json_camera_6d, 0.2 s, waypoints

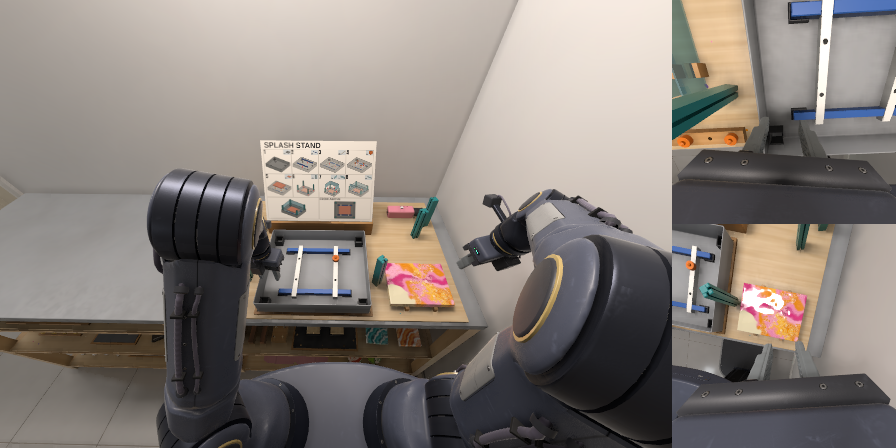R 331 94 554, -6 47 88, 97 -19 17, 32. L -210 161 707, 0 68 73, 99 11 -11, 42. Base. Head 0 47. Camera 730, 0 -68 -73
{"right": {"position": [0.331, 0.094, 0.554], "rotation": [-0.251, -0.859, 0.446, 0.966, -0.191, 0.175], "gripper": 0.032}, "left": {"position": [-0.210, 0.161, 0.707], "rotation": [0.155, -0.725, 0.671, 0.988, 0.111, -0.109], "gripper": 0.042}, "base": [0.000, 0.000, 0.000], "head": [-0.001, 0.820]}

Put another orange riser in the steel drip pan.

{"right": {"position": [0.331, 0.094, 0.555], "rotation": [-0.245, -0.857, 0.452, 0.967, -0.187, 0.171], "gripper": 0.032}, "left": {"position": [-0.258, 0.177, 0.689], "rotation": [0.095, -0.730, 0.677, 0.996, 0.072, -0.061], "gripper": 0.042}, "base": [-0.001, 0.000, 0.000], "head": [-0.001, 0.820]}
